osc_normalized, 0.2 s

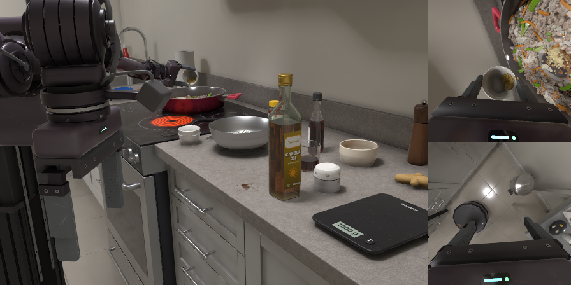R 363 -493 208, 0 0 -100, 0 -100 0, 110. L 137 980 157, 73 64 -24, -46 21 -86, 73. Base. Camera 578 -894 426, -17 94 -29, 99 17 -4

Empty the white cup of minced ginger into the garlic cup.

[0.000, 0.000, 0.000, 0.000, 0.000, 0.000, -1.00, -0.001, 0.006, -0.001, 0.517, 0.203, -0.022, -0.16, 0.000, 0.000, 0.000]
